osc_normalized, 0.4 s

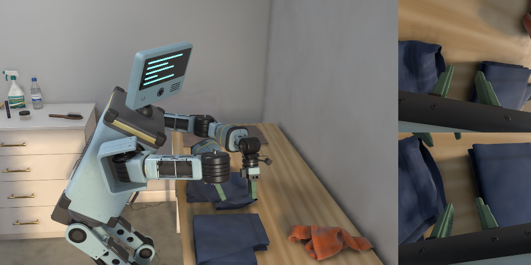R 436 -161 902, 40 -34 -85, 0 -93 37, 40. L 567 -151 898, 5 -35 -93, 1 -94 35, 40. Base. Camera 188 -1551 1772, 10 92 -38, 99 -10 1

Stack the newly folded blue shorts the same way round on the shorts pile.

[-0.148, 0.126, 0.281, 0.191, 0.006, 0.001, 0.27, -0.064, 0.138, 0.290, 0.194, 0.004, 0.000, 0.26, 0.000, 0.000, 0.000]
